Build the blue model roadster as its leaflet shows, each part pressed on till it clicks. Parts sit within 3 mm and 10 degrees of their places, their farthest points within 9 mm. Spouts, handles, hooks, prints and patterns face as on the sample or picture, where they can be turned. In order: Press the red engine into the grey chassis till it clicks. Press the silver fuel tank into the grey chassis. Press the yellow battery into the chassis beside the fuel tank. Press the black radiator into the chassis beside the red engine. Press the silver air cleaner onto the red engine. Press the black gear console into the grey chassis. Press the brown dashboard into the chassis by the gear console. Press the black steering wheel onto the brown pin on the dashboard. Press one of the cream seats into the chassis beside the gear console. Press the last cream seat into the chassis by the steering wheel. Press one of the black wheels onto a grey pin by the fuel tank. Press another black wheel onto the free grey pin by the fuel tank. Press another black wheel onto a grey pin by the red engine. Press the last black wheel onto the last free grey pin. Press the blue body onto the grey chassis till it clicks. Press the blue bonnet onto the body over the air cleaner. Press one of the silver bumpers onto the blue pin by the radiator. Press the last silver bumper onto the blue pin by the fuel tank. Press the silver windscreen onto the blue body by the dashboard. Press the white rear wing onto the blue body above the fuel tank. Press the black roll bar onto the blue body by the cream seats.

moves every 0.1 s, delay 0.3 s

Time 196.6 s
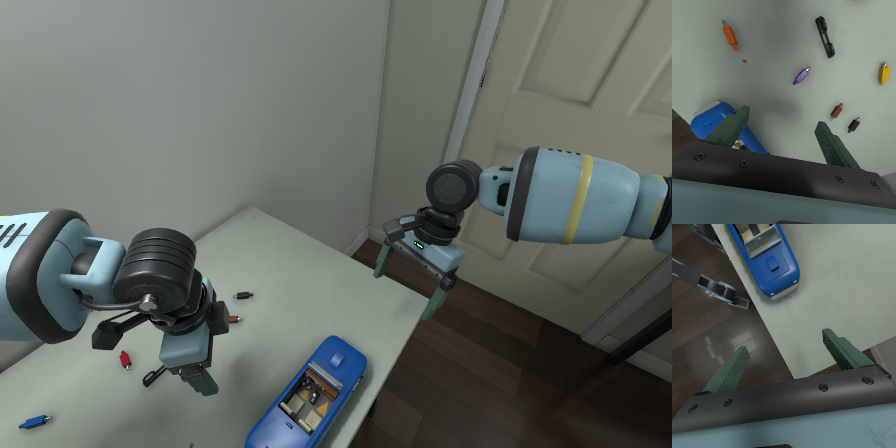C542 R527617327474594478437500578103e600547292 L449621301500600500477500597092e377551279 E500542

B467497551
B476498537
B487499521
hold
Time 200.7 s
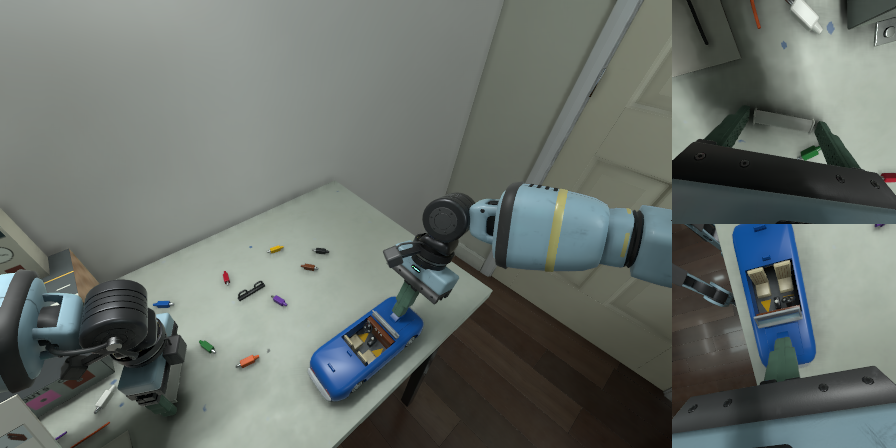C542 R528632328472594478439500579000e600556293 L426644301499600500479500598092e366559264 E500542

L500500501500500500490
L501500501500500500490
L501500501500500500490
L500500500
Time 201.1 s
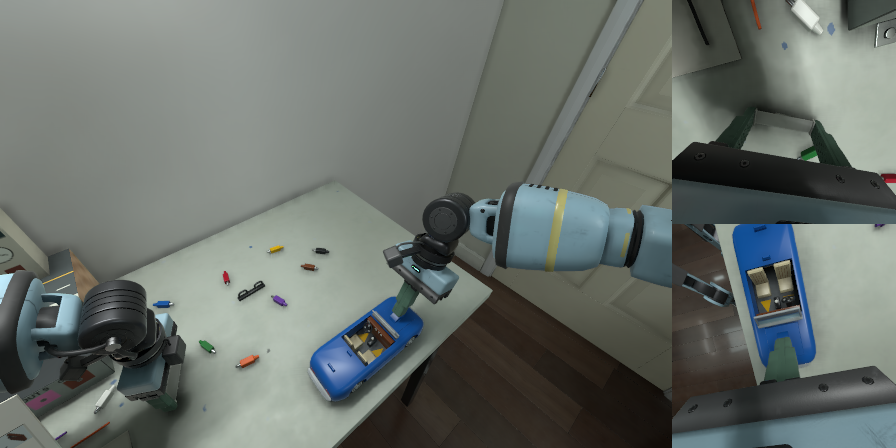C542 R528632328472594478439500579000e600556293 L425644300499600500479500598076e366559264 E500542

hold
hold
hold
hold
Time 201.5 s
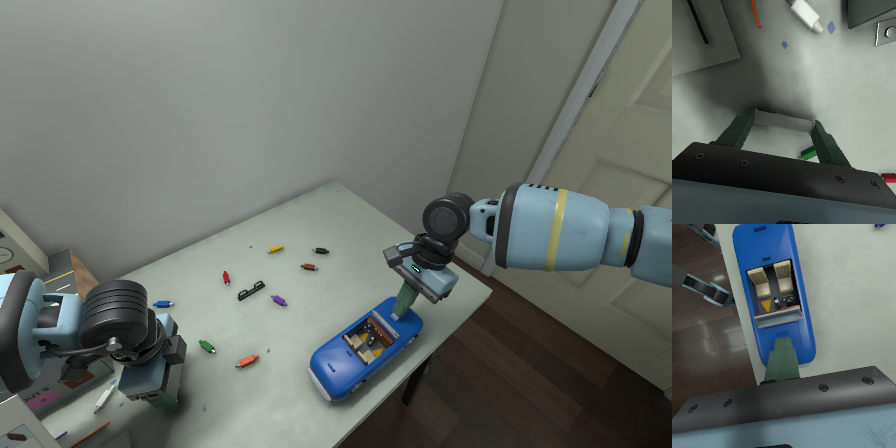C542 R528632328472594478439500579000e600556293 L426644300499600500479500598076e366559264 E500542

L500495501
L501489501
L505478500500499500500
L511468500500498500500
L519461501499496500500e505485510
L528459501499495500500e510483518
